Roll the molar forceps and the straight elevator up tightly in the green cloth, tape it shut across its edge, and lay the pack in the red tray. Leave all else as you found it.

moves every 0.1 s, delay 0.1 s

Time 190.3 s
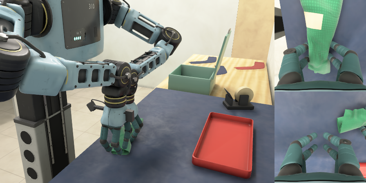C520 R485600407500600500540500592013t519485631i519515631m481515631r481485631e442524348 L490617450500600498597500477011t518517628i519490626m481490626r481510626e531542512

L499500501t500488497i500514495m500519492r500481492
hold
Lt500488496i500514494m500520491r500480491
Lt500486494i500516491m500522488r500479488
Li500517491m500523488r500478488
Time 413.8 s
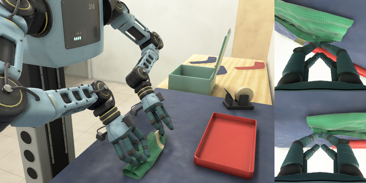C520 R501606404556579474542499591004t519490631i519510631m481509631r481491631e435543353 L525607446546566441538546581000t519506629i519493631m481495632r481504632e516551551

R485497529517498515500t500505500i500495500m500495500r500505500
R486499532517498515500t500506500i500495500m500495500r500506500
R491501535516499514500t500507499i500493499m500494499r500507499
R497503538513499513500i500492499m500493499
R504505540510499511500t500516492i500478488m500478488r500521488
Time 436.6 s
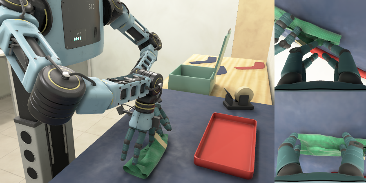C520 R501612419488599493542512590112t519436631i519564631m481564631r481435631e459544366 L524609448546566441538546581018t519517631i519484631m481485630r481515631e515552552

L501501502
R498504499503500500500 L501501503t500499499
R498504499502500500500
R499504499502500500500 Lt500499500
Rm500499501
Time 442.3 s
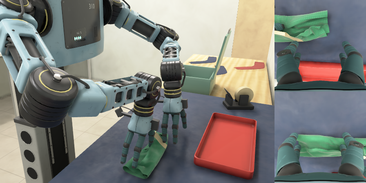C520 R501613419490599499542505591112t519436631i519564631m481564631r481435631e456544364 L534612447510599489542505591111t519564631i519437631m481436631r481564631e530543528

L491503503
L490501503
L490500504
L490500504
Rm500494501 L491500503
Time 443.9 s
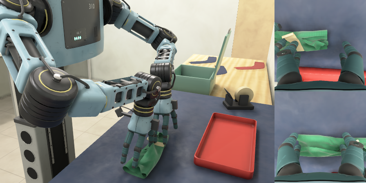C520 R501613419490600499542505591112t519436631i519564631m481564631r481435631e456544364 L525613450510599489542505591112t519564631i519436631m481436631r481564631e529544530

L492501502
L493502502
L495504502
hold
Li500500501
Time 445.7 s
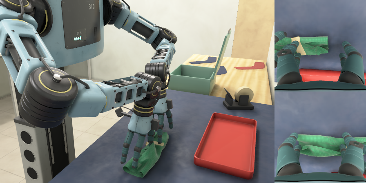C520 R501613419490600499542505591112t519436631i519564631m481564631r481435631e456544363 L521613451510599489542505591111t519564631i519437631m481436631r481564631e529544530

L495503499508500496500
L497503499508500496500
hold
hold
hold
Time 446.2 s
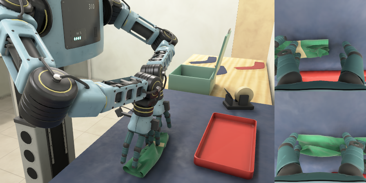C520 R501613419490600499542505591112t519436631i519564631m481564631r481435631e456544364 L520614451514599496542497591112t519564631i519435631m481435631r481564631e529545526

hold
Li500501500m500501500
hold
hold
Li500502500
hold
hold
Li500502501
Lm500502501
hold
hold
Li500502501
hold
hold
Li500502501
hold
hold
hold
Rm500494502
hold
hold
Li500503501m500502501
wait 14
Lm500503500
hold
hold
hold
Lm500502501
L500500500501500499500m500501501
L500497501500500498500
L500494501499500496500
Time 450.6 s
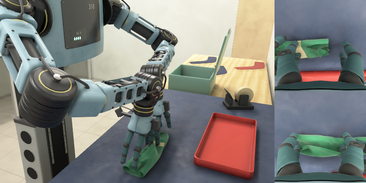C520 R501613419490600499542505591112t519436631i519564631m481564631r481435631e456544364 L520614451514599496542497591112t519564631i519436631m481436631r481564631e529545526

L500492501498500495500
L500491500498500494500m500499500
L499490500498500494500i500499500
L499491500498500495500i500498499
hold
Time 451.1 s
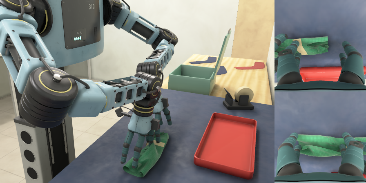C520 R501613419490600499542505591112t519436631i519564631m481564631r481435631e456544363 L520611451521598494542497591110t519564631i519438632m481436631r481564631e529544527

L500497501499500498500
hold
hold
hold
L502503501499500501500
L505506503497500501500
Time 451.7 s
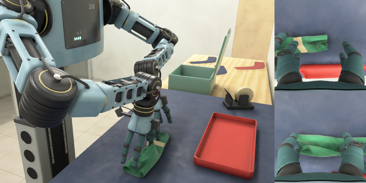C520 R501613419490600499542505591112t519436631i519564631m481564631r481435631e456544363 L520610451523597493542497591112t519564631i519436631m481436631r481564631e529544527

L505509503
L503509502
L501509501
Rm500495502 L500508500
hold
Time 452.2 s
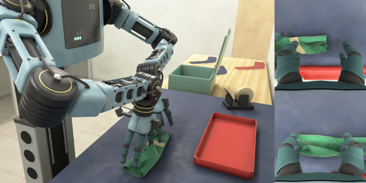C520 R501613419490600499542505591112t519436631i519564631m481564631r481435631e456544363 L522613451522597490542500591112t519564631i519436631m481436631r481564631e529545529

L499504501500500500500
L500504500i500501501
Li500502501
hold
Li500503502
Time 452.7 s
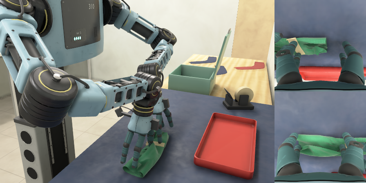C520 R501612419490600499542505591112t519436631i519564631m481564631r481435631e456544364 L522613452521597488542502591112t519564631i519434630m481436631r481564631e528545530

Li500504502
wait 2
Li500505502
L499501500
L499497500
L499493499i500506502
L498493496
L496496493i500503501
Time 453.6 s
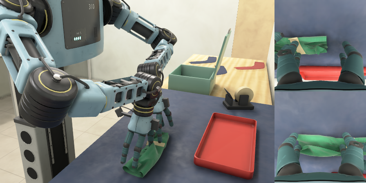C520 R501613419490600499542505591112t519436631i519564631m481564631r481435631e456545363 L522612451522597489542500591109t519564631i519439632m481436631r481564631e529545530

L496501494i500498500
L497505496i500497499
L499507498
L499507500
hold
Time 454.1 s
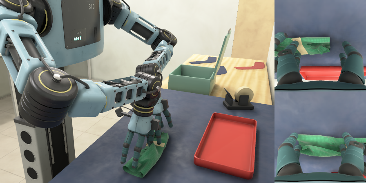C520 R501612419490600499542505591112t519436631i519564631m481564631r481435631e456544363 L521613449522597490542500591112t519564631i519436631m481436631r481564631e528546528

hold
Rm500495501
hold
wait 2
L500497500i500503501
Rm500495502 L500493500
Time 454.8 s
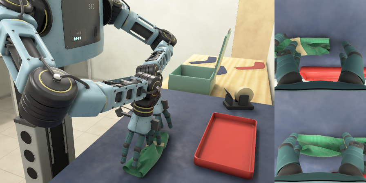C520 R501613419490599499542505591112t519436631i519564631m481564631r481435631e456545364 L521614450521597489542501591112t519564631i519434630m481436631r481564631e528546528

L499493503
L497496506i500502501
L497501507i500500501
L497506505i500499500
L498508503
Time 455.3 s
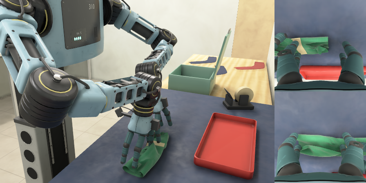C520 R501613419490599499542505591112t519436631i519564631m481564631r481435631e456545364 L520612451522597490542500591111t519564631i519437632m481436631r481564631e528545529

Rm500495503 L499509501
hold
L500504500
hold
Li500501500
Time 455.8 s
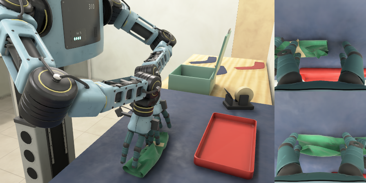C520 R501612419490600499542505591112t519436631i519564631m481564632r481435631e456544363 L520615451522597490542500591112t519564631i519435631m481436631r481564631e528546529

Rm500495501
Li500502500
hold
Li500502501
hold
Li500503501
Li500503501
hold
R498501499
R497497499 Li500503502
R497493499
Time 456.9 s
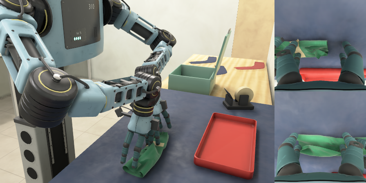C520 R500612419490599499542505591112t519436631i519564631m481564631r481435631e456544363 L520615451522597489542501591112t519564631i519435631m481436631r481564631e528546530

R497489499 Li500504502
R497486497m500499500
R497482493m500503499
R498480489m500504499 Li500504501
R499480487e497487490
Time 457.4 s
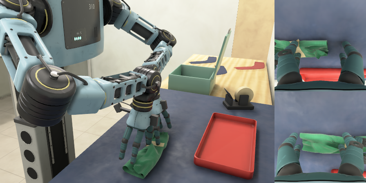C520 R500607417489599498542507591112t519436631i519564631m481562632r481435631e455542361 L520615451522597489542501591112t519564631i519435631m481436631r481564631e528546530

R500482488m500502499 L500500500501500500500
R499488492 L500497501
L500494501501500501500
L500491501501500501500
L500490500501500502500
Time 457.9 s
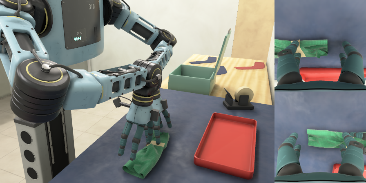C520 R500602414489599498542507591112t519436631i519564631m481564631r481435631e454539359 L520613451521597490542500591110t519564631i519438632m481436631r481564631e528546530

L500489500501500502500i500499500
L503488501502500503500i500498499
L509485502502500504500i500497499
L516483504503500505500i500498499
L520481505503500506500e507484504
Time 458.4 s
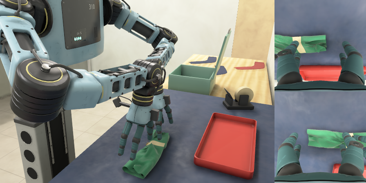C520 R500602414489599498542507591112t519436631i519564631m481564631r481435631e454539359 L523608452516598492542500591111t519564631i519436631m481436631r481564631e530543530

L522480506503500506500
L521481506503500506500
L518483505502500506500
L512488503
hold
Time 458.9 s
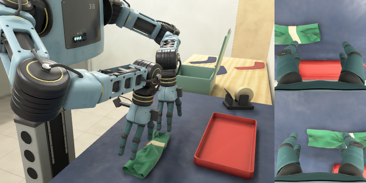C520 R500602414489599498542507591112t519436631i519564631m481564631r481435631e454539359 L531601454508600496542501591112t519564631i519436631m481436631r481564631e532537532

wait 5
R500499500
hold
hold
R499499501
hold
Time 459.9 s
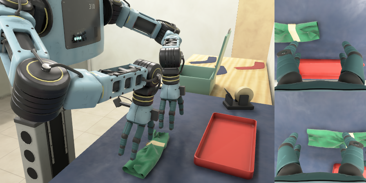C520 R500602414489599498542507591112t519436631i519564631m481564631r481435631e454539359 L531601454508600496542501591112t519564631i519436631m481436631r481564631e532537532

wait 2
R498500495501485499500t500505500i500495500m500495500r500505500 L496501501500485501500t500491500i500509500m500508500r500492500
R497500490502471498500 L493501501500471501500t500488500i500512500m500512500r500488500
R496500486502459497500t500505500i500495500m500495500 L490501501500459502500t500488500i500512500m500511500r500489500
R496499485502454497500t500505500i500495500m500495500r500504500 L489501501500455502500t500496500i500509500m500510500r500490500
R495500485502453498500i500496500m500496500r500504500 L489501501500453503500t500496500i500504500m500504500r500496500
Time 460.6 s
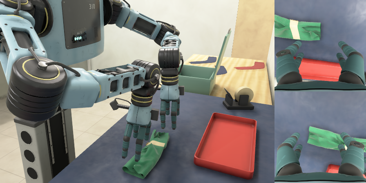C520 R499602411492600497512504599101t519441631i519559631m481559631r481440631e452536356 L529601454507600498513501599088t519552631i519448631m481447631r481553631e531540531

R496500486502452498500r500504500 L490502501500453503500t500497500i500503500m500504500r500496500
R496500487502452498500t500508501i500488502m500487502r500512502 L491502502500453503500t500490501i500513501m500512501r500488501e496509497
R496501487503452498500t500501500i500499500m500499500r500501500 L492503502500453502500t500499500i500502500m500502500r500498500
R496502486503454498500r500499499 L491503502499453502500t500489500i500516500m500515500r500484500
R496504485503454499500m500505499 L491505502499453502500t500503499i500496499m500496499r500504499
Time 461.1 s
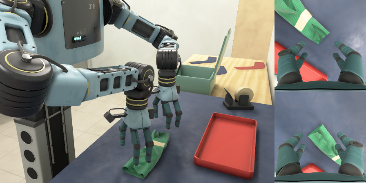C520 R498602405498600497449502586087t519448632i519551632m481551632r481448632e447533352 L526602455503600501450500587073t519545632i519456632m481456632r481544632e529544530

R496505486503454499500i500503499e489489492 L490506502498453502500i500495499
R496506487503456500500 L492506501498456501500
R497505491502468500500t500499500 L494505501499468501500
L497503501499482500500
R499501499
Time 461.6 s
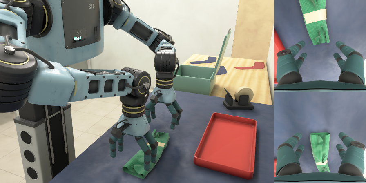C520 R497604400500600500411500545094t519445631i519555631m481554631r481445631e443529350 L523604455500600500411500545079t519548631i519453631m481453631r481547631e526549531

hold
hold
L499499501500500500500
R500505500 L500505501
R500515499 L501514500
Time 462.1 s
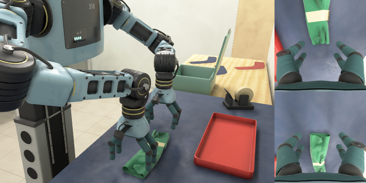C520 R497605399500600500409500542094t519445631i519555631m481555631r481445631e443529350 L523605455500600500409500542079t519548631i519453631m481452631r481548631e525549532

R500523499 L501522500
R500525499 L501525500
R500523500 L500524501
R500521501 L500522501
R500517501500500499500 L499517501
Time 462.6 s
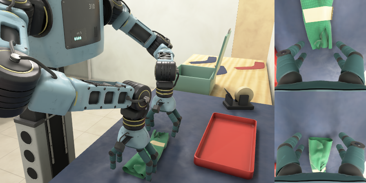C520 R497614399499600500409499542094t519445631i519555631m481555631r481445631e444533351 L524614455500600500409500542079t519548631i519453631m481452631r481548631e524552531

hold
L499505501
R499501500
Rt500504500i500495500m500496500r500505500 Lt500494500i500506500m500505500r500495500
hold
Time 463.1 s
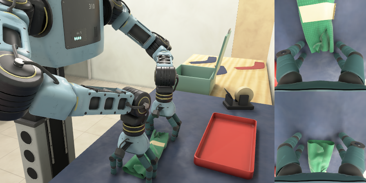C520 R497617399500600500409500542093t519446631i519554631m481554631r481446631e444534352 L523617455500600500409500542077t519547631i519453631m481453631r481547631e523552531

Rt500504500i500495500m500496500r500505500 Lt500494500m500505500r500495500
Rt500504500i500495500m500496500r500505500 Lt500494500i500506500m500505500r500495500
Rt500504500i500494500m500496500r500506500 Lt500494500i500506500m500505500r500495500
Rt500504500i500494500m500495500r500506500 Lt500494500m500505500r500495500
Rt500504500i500494500m500495500r500506500 Lt500495500i500505500m500505500r500495500
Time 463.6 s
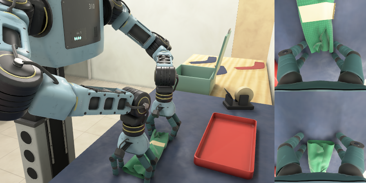C520 R497617399500600500409500542078t519452631i519546631m481548631r481454631e444534352 L523617455500600500409500542059t519537631i519462631m481460631r481540631e523552531

Rt500505500i500495500m500495500r500505500 Lt500495500i500505500m500505500r500495500
Rt500505500i500494500m500495500r500505500 Lt500495500i500505500m500505500r500495500
Rt500505500i500495500m500495500r500505500 Lt500495500i500505500m500505500r500495500
Rt500505500i500495500m500495500r500505500 Lt500495500i500505500m500505500r500495500
Rt500505500i500495500m500495500r500505500 Lt500495500i500505500m500505500r500495500
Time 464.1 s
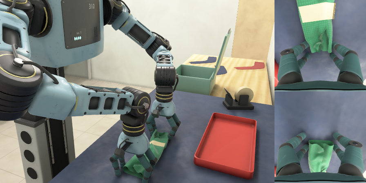C520 R497617399500600500409500542065t519458631i519539631m481541631r481461631e444534352 L523617455500600500409500542046t519530631i519467631m481466631r481534631e523552531

Rt500505500i500495500m500495500r500505500 Lt500495500i500505500m500505500r500495500
Rt500505500i500495500m500495500r500505500 Lt500495500i500505500m500505500r500495500
Rt500505500i500495500m500495500r500505500 Lt500495500i500505500m500505500r500495500
Rt500505500i500495500m500495500r500505500 Lt500496500i500505500m500505500r500495500
Rt500505500i500495500m500495500r500505500 Lt500496500i500499500m500505500r500495500
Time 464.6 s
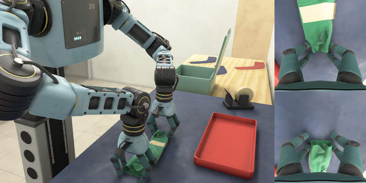C520 R497617399500600500409500542051t519465631i519532631m481535631r481467631e444534352 L524617455500600500409500542034t519523631i519473631m481472631r481528631e523552531

Rt500505500i500495500m500495500r500505500 Lt500496500m500505500r500495500
Rt500505500i500495500m500495500r500505500 Lt500496500m500505500r500495500
Rt500505500i500495500m500495500r500505500 Lt500496500m500505500r500495500
Rt500505500i500495500m500495500r500505500 Lt500496500m500505500r500495500
Rt500505500i500495500m500495500r500505500 Lt500496500m500505500r500495500
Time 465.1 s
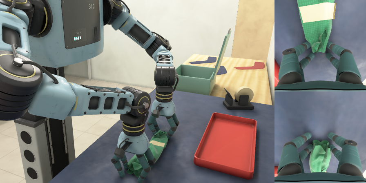C520 R497617399500600500409500542038t519471631i519525631m481529631r481474631e444534352 L523617455500600500409500542030t519517631i519471631m481478631r481522631e523552531

Rt500505500i500495500m500495500r500505500 Lt500496500m500505500r500495500
Rt500505500i500495500m500494500r500505500 Lt500496500m500505500r500495500
Rt500505500i500495500m500494500r500505500 Lt500496500m500505500r500495500
Rt500505500i500495500m500494500r500505500 Lt500496500m500505500r500495500
Rt500505500i500495500m500494500r500505500 Lt500496500m500505500r500495500
